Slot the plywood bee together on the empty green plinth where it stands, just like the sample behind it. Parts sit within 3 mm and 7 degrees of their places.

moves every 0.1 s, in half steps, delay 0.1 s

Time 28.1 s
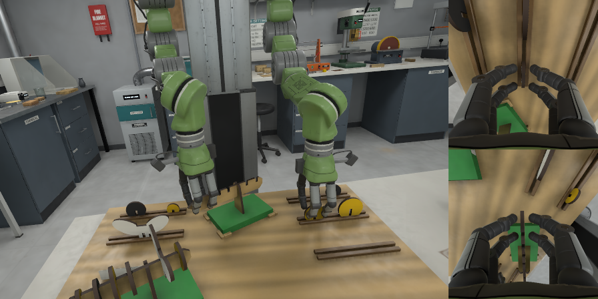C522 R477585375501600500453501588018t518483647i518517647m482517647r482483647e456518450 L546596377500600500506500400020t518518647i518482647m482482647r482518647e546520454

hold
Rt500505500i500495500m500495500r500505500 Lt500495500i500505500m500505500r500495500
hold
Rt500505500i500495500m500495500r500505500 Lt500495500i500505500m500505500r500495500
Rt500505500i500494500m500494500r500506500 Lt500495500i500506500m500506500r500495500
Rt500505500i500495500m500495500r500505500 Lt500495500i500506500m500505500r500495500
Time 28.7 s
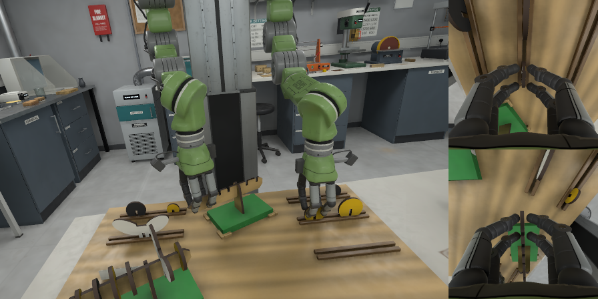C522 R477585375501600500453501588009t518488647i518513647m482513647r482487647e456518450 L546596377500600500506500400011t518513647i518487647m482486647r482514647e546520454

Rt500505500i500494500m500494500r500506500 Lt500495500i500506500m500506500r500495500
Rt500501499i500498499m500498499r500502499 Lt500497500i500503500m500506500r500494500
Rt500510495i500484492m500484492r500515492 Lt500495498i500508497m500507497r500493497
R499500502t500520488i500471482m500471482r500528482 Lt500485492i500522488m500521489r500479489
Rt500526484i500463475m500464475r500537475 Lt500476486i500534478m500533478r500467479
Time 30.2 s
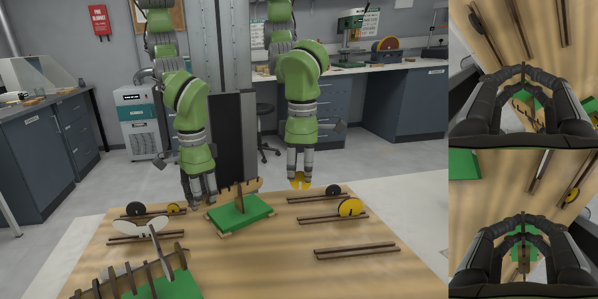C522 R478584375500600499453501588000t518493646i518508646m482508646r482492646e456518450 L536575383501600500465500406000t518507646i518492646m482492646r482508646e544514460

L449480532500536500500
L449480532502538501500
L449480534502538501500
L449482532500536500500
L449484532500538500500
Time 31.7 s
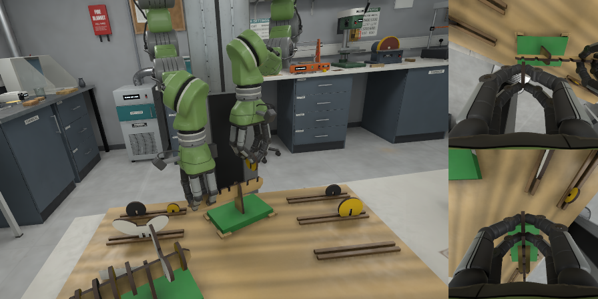C522 R478584375500600499453501588000t518493646i518508646m482508646r482492646e456518450 L511568399500600499412500453000t518507646i518492646m482492646r482508646e540511470

hold
L508504488503500499500
L514512478
L511516479502502501500
L507516486
L505516496
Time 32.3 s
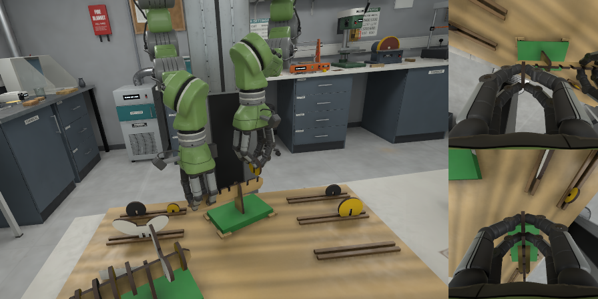C522 R478584375500600499453501588000t518493646i518508646m482508646r482493646e456518450 L513571395500600501412501453000t518507646i518492646m482492646r482508646e539511466

L501518503
L500520504
L501522503497500501500
L501522503
L501520503499500502500
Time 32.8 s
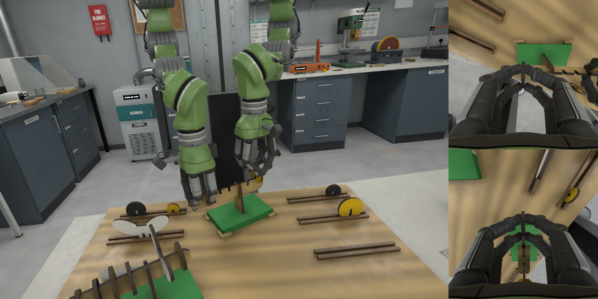C522 R478584375500600499453501588000t518493645i518508646m482508646r482492646e456518450 L513576394500600500412500453000t518507646i518492646m482492646r482508646e540513467

L501520503
L501518503499500502500
L499518502
L499522502t500477486r500467478
L499522502
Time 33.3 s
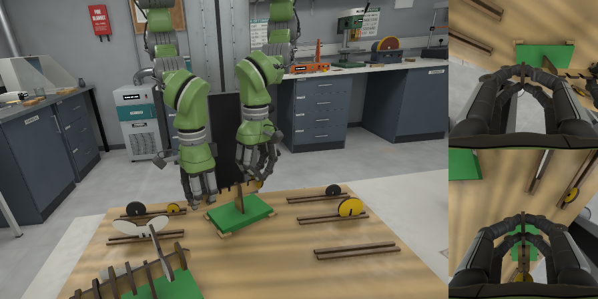C522 R478584375500600499453501588000t518493645i518508646m482508646r482492646e456518450 L513579394498600499412498453000t518506645i518491646m482492646r482507645e540515467

hold
hold
L499504502499500502500
hold
hold
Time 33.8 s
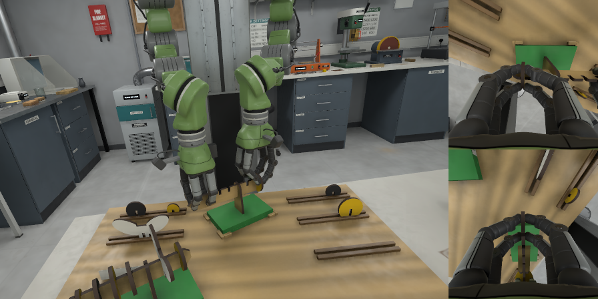C522 R478584375500600499453501588000t518493645i518508646m482508646r482492646e456518450 L513581394498600499412498453000t518507645i518492646m482492646r482507645e540515467

L499504502
hold
Rt500518490i500473484m500473484r500527484 Lt500482490i500529483m500528483r500473484
Rt500506497i500490496m500490496r500510496 L498502499t500494497i500511496m500510496r500490496
Rt500499500i500501500m500501500r500499500 L498500499t500501500i500500501m500500501r500501500
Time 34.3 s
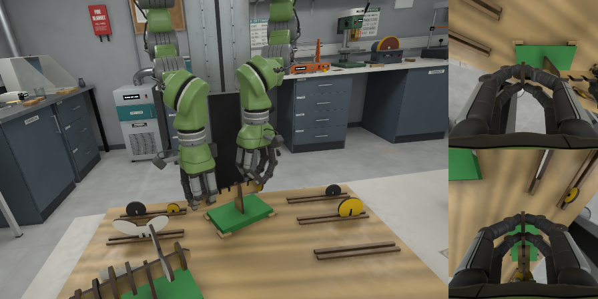C522 R478584375500600499453501588000t518492646i518508646m482508646r482492646e456518450 L513581394498600499412498453000t518507645i518491646m482492646r482507645e540516467

Rt500499500m500501500r500499500 Lt500501500i500499500m500499500
Rt500498500i500501500m500502500r500499500 L500500500t500501500i500499500m500499500r500501500
Rt500498500i500501500r500498500 Lt500502500i500499499m500499499r500502500
R499496502t500495500i500504500m500505500r500495500 L500494500i500499499m500499499
R499476502t500495501i500506500m500505500r500494500 L499474502i500499499
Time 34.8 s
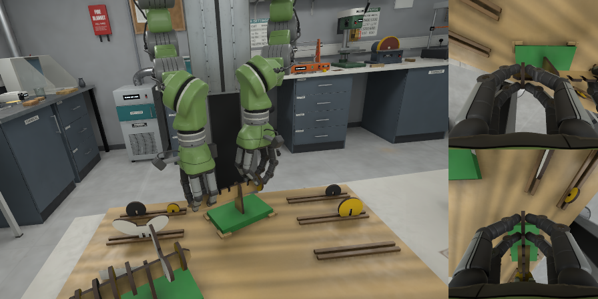C522 R478584375500600500453501588007t519488646i518511646m482511646r482488647e456518450 L513581394498600499412498453006t518510646i518489647m482489646r482510646e540515467

R496456503i500505500r500496500 L501456503500496500500
R478450500500502500500 L503456504501484503500i500498500m500499500r500501500
R454460497500506500500t500499500i500501500 L504468505502472505500t500502500r500502500
R428486492500510500500 L506480505502466505500t500502501m500499501
R411514490502512501500 L509490505502466505500t500502501r500502501
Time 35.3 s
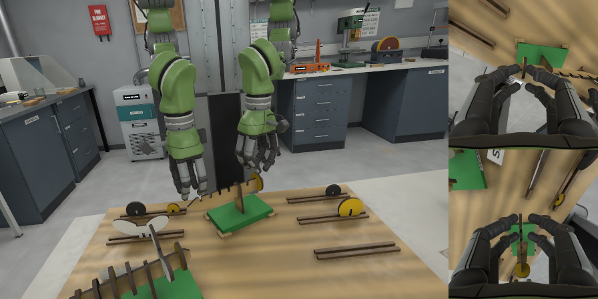C522 R468575374501600499456501590016t519484647i518516646m482515647r482484647e453515451 L514572394495600499421495438010t518512646i518487646m482488646r482512646e541513468

R405528492502510501500 L511496506501466507500m500499500
R408530491500510500500 L512498508501464507500t500501500
R422526494499508502500 L513500509502464505500
R439518496499506502500 L513500509503466508500
R467510499 L513500509503466508500
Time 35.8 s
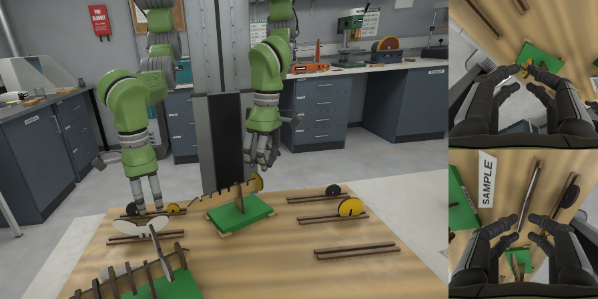C522 R446582371501600500464500593016t519484647i518516646m482515647r482484647e447517449 L517571396488599498446492416011t518513646i518486646m482487646r482513647e543515472

R488502501 L515500510503464506500
L513500509502464505500
L514502507501466507500
L513504509503466508500
L512504508503466508500
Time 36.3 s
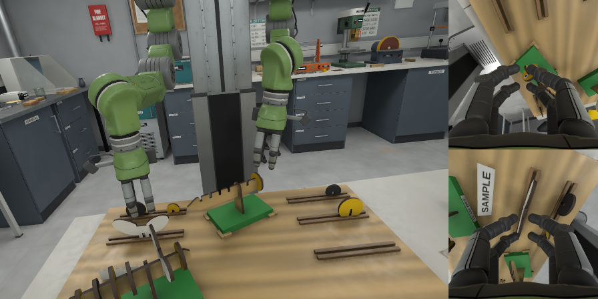C522 R444583371501600500464500593016t519484647i518516646m482515647r482484647e447517449 L520572398483599496474491404011t518514646i518486646m482487646r482513647e545517475

L510504507503464508500
L508504506503464508500
L509506505503466508500
L507510504503466508500
L504510505504466509500
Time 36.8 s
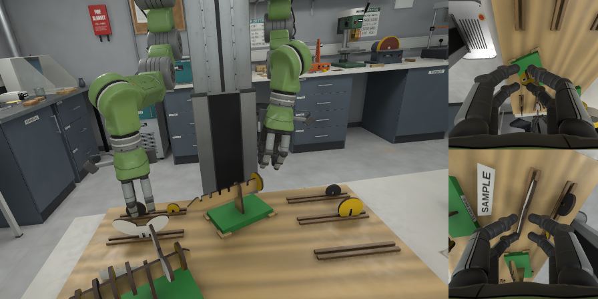C522 R444583371500600500464500593016t519484647i518516646m482515647r482484647e447517449 L522573399478597492508493401011t518514646i518486646m482487646r482513647e546520480

L503512504504466509500
L501514503504466509500
L501514503503466508500
L501512503503470508500
L501508503503478508500
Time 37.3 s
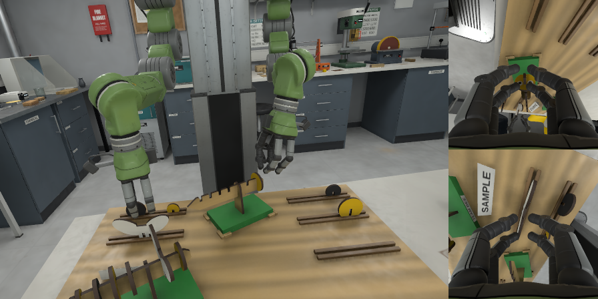C522 R444583371500600500464500593016t519484647i518516646m482515647r482484647e447517449 L523577399473596487539499408011t518514646i518486646m482487646r482513647e546523483

L501504503500488504500
hold
hold
L500498500500500500500
hold
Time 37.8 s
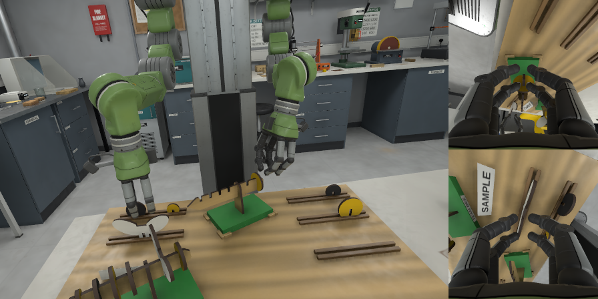C522 R444583371500600500464500593016t519484647i518516646m482515647r482484647e447517449 L523578399472595486547501411011t518514646i518486646m482487646r482513647e546524485

hold
L501500503
hold
R501500503500502500500t500498500i500502500m500503500r500498500 L499502502t500503500i500497500m500497500r500503500
R499504502500510500500 L495516497501502498500m500496500
R496510500500518500500t500498500m500502500r500498500 L489530494500502496500t500503500i500497500r500503500
R491516500500526500500 L488534494
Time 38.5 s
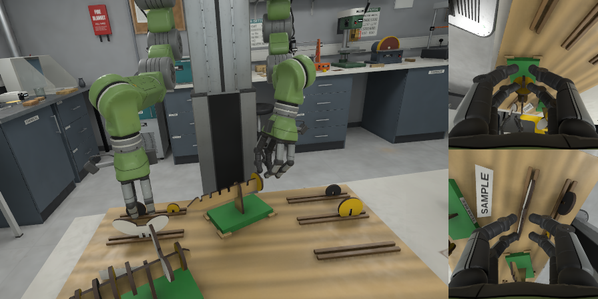C522 R444583371500600500469500595019t519483647i518518646m482518647r482483647e447517449 L522581398473595486546501411016t518516646i518484646m482484646r482516647e546524484

R488522501500530500500 L490528497
R490530502500530500500 L496514500500502500500
R491534500500526500500
R495534502
R499528502
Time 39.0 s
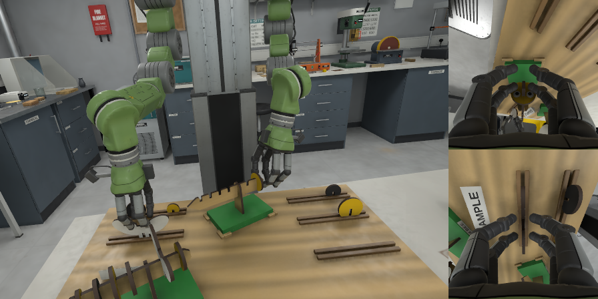C522 R442591371500600501493499600020t519482647i518518646m482518647r482482647e446520447 L520586397473596487545500411018t518517646i518483646m482483646r482517647e546526482

R501516503
hold
hold
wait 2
Rt500505500i500495500m500495500r500505500 L500500500t500495500i500505500m500504500r500495500
L501500498
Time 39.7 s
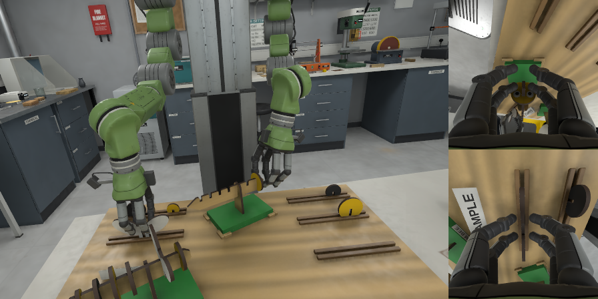C522 R442594371500600500493500600020t519482647i518518646m482518647r482482647e446521447 L520585397473595487545500411018t518517646i518483646m482483646r482517647e546526482

R501498503500502500500t500505500m500495500r500505500 Lm500504500r500494500
Rt500505500i500495500m500495500r500505500 Lt500495500i500505500m500505500r500494500
Rt500505500i500495500m500495500r500505500 Li500505500r500494500
R500500500t500505500m500495500r500505500 Lt500495500i500505500m500505500r500494500
Rt500505500i500495500m500495500r500505500 Lt500495500i500505500m500505500r500497499
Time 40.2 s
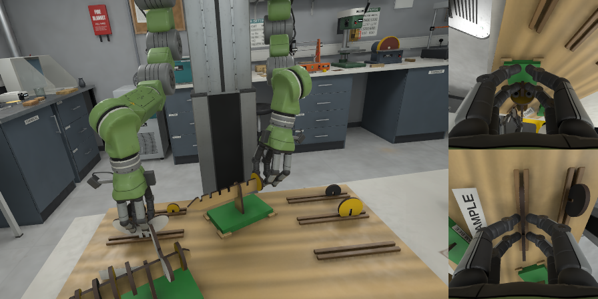C522 R442594371500600500494500600004t519490647i518511647m482511647r482490647e446521447 L520586397473595487545500411003t518509646i518491647m482489647r482509647e546526482

Rt500505498i500493497m500493497r500507497 Lt500497500i500502500m500501500
Rt500514493i500479489m500479489r500521489 Lt500495497i500509495m500510495r500488494
R501496503t500523486i500467479m500467479r500533479 Lt500487492i500521488m500523488r500475487
R501472503499502502500t500525484i500464476m500465475r500535475 L500498504t500484490i500524485m500526485r500472484
R501444503499508502500m500465476r500535476 L501498507t500492495i500514493m500516492r500482491
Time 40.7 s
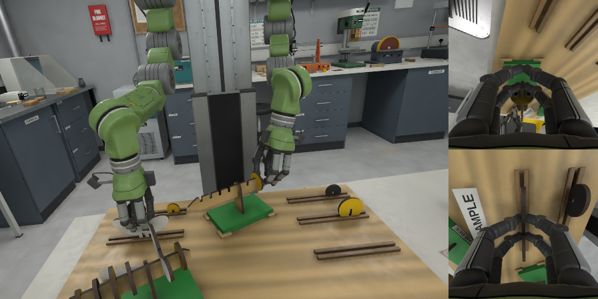C522 R442594371500600500494500600000t519493646i518509646m482508646r482492646e446521448 L520586397473595487545500411000t518505645i518495645m482490646r482507646e546526482

R501418503500516500500 Lt500500499i500503499m500506498r500493498
R505402503500522500500r500534477 Lt500502500i500501500m500504498r500495498
R522408505500528500500t500523486 Li500500499m500505498
R544424511501534498500
R564446515501536498500
